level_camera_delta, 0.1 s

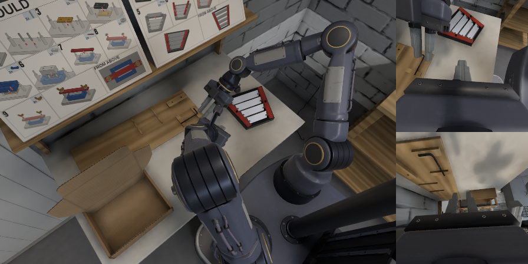R 55 807 536, -58 69 -44, 60 -1 -80, 20. L 120 776 442, 45 71 55, 78 -1 -63, 0. Base. Camera 1755, 4 88 48, 100 -4 0

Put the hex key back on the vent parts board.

R506489491500500500500 L500500500500500500501 B500500500
